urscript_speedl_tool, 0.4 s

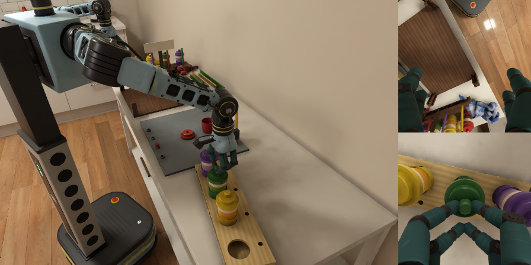R 48 561 649, 0 100 0, -42 0 91, 12, tips 19 -13 130, 19 15 130, -19 4 130, -19 -6 130. L -467 410 1403, 0 100 5, -100 0 8, 112, tips 19 66 131, 19 -66 131, -19 -66 131, -19 66 131. Base. Camera 707, -3 55 83, 100 5 0

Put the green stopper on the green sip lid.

speedl(in_tool([0.000, 0.000, 0.000, 0.00, 0.00, 0.00]), a=5) # right
rq_move(231) # right
set_thumb([0.000, -0.039, 0.015]) # right
set_index([0.000, 0.056, 0.025]) # right
set_middle([0.000, 0.054, 0.030]) # right
set_ring([0.000, -0.052, 0.029]) # right
speedl(in_tool([0.000, 0.000, 0.000, 0.00, 0.00, 0.00]), a=5) # left
rq_move(0) # left
set_thumb([0.000, 0.000, 0.000]) # left
set_index([0.000, 0.000, 0.000]) # left
set_middle([0.000, 0.000, 0.000]) # left
set_ring([0.000, 0.000, 0.000]) # left
set_base([0.000, 0.000, 0.000])
